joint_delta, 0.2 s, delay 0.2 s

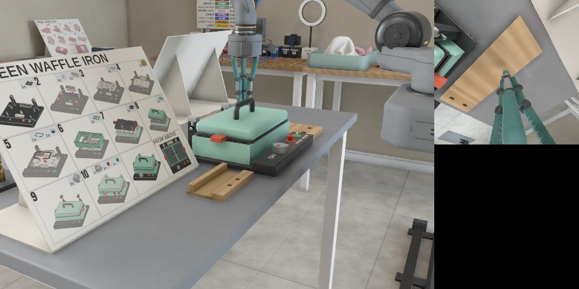R joints 46 -38 45 78 -18 67 -117, 608 -177 73, 0 0 -100, 100 1 0, 14. Torso joints 711. Base. Camera 43 1014 355, 46 -83 -31, -88 -48 0

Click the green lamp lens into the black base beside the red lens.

R519442360622491527530494 B500500500
